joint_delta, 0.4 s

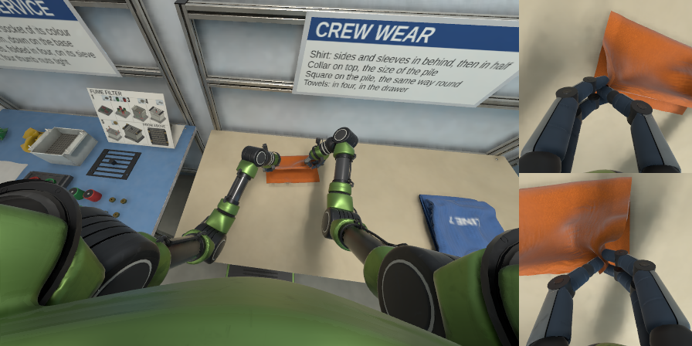R joints 8 22 81 41 -106 84, 608 -222 892, 9 0 -100, 13 -99 1, 0, tips 0 -11 145, 12 3 146, -12 1 146. L joints -21 8 100 26 -68 125, 562 -3 900, 26 0 -97, 33 -94 9, 0, tips 0 -4 142, 12 -4 147, -12 4 142. Torso joints 665. Base. Head 6 60. Camera 101 6 1654, 49 5 -87, 10 -100 0

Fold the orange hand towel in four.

R507459513495516477500t500533478i500475484m500474484 L483460497497545495500t500474480i500528483m500516490 B500500500 E499500
